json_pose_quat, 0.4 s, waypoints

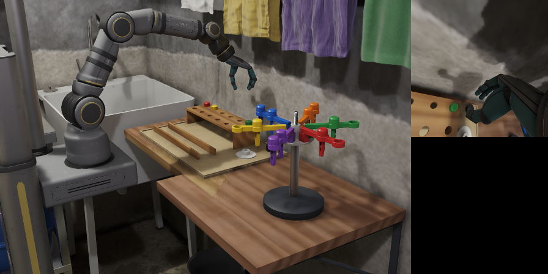R 601 -30 215, 1 1 -100, 87 -50 1, 33, tips 13 16 104, 18 62 106, 4 62 105. Base. Camera -299 -1392 632, 45 82 -34, 87 -49 -3
{"arm": {"position": [0.601, -0.030, 0.215], "rotation": [0.000, -0.866, -0.501, -0.006], "gripper": 0.033, "thumb": [0.013, 0.016, 0.104], "index": [0.018, 0.062, 0.106], "middle": [0.004, 0.062, 0.105]}, "base": [0.000, 0.000, 0.000]}

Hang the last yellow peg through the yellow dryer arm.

{"arm": {"position": [0.614, 0.122, 0.164], "rotation": [0.001, -0.866, -0.500, 0.000], "gripper": 0.034, "thumb": [0.012, 0.016, 0.104], "index": [0.018, 0.063, 0.106]}}
